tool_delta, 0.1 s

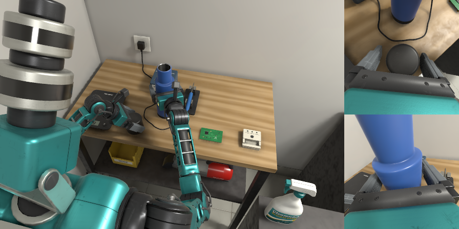R -37 677 755, -28 14 95, 96 0 28, 94. L -152 777 656, 56 77 31, 48 0 -88, 94. Camera 1668, 0 75 66, 100 0 0

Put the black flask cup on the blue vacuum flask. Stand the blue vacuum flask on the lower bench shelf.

R499500502 L500500501500500500500
